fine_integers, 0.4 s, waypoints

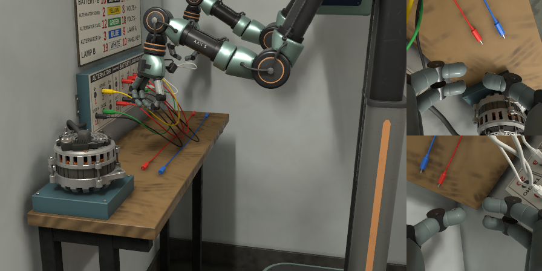R 571 -271 220, 21 4 -98, 80 57 19, 18, tips 0 -18 130, 12 17 131, -12 17 131. L 531 271 170, 13 12 -98, -80 60 -4, 18, tips 0 18 129, 12 -16 130, -12 -17 130. Base. Camera 113 1509 501, 20 -93 -30, -98 -21 1
57084,-27080,22047,13748,26298,1945,1766,0,-1811,12954,1152,1674,13063,-1151,1654,13072,53145,27126,16968,-13307,26548,654,1754,0,1803,12914,1151,-1642,13050,-1152,-1681,13040,0,0,0

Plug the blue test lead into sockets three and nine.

50814,-29861,11162,19085,22855,-8,1774,0,-1809,12957,1152,1651,13054,-1151,1665,13065,49586,29160,9815,-18879,23020,898,1774,0,1824,12923,1151,-1669,13064,-1151,-1692,13033,1,0,0
